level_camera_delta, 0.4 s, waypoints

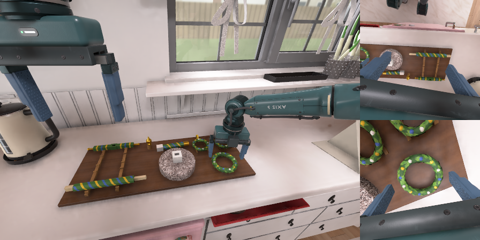R 180 399 403, -1 100 1, 100 1 -8, 110. L -157 103 196, 0 100 0, -100 0 0, 110. Base. Head 0 31. Camera 461, 0 51 86, 100 0 0

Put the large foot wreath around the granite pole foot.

R500530500500500501500 L500500500 E500499
